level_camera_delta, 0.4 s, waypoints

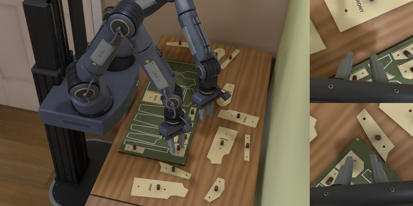R 85 1220 1068, 10 99 -13, -83 1 -56, 30. L 203 1219 1233, 4 100 -4, -76 0 -65, 30. Base. Camera 1294, 0 68 73, 100 0 0

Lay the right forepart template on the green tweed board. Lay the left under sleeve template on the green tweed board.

R492504463513567504500 L539503439495494495500 B500500500
